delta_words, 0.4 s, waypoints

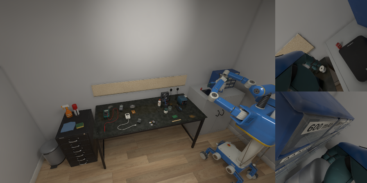R 1413 951 1780, 0 100 0, 88 0 47, 57, tips 16 4 125, 20 77 126, 3 75 125. L 1086 928 1555, 0 100 0, 41 0 -91, 96, tips 15 12 123, 21 -106 124, 4 -106 125. Base. Camera 1328, 0 53 85, 100 0 0

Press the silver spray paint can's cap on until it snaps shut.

R up 8 near 2 tipaway 0 close 15t502541493i499470492m501488497 L up 1 near 1 tipaway 0 B500500500
